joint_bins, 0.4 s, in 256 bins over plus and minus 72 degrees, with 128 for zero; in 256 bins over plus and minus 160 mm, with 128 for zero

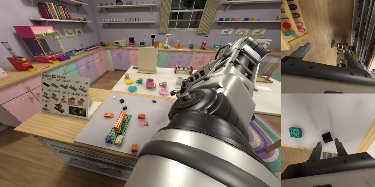R joints 45 111 -104 82 -56 40 -90, 102 -660 62, 0 0 -100, 69 -73 0, 42. L joints -5 115 19 106 117 -95 23, 351 395 377, 0 0 -100, 0 -100 0, 110. Torso joints 431. Base. Head -58 36. Camera 86 -74 560, 43 -69 -59, -85 -53 0

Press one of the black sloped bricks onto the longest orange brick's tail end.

130 127 125 127 128 127 115 98 128 128 128 128 128 128 128 255 128 128 128 128 128 128
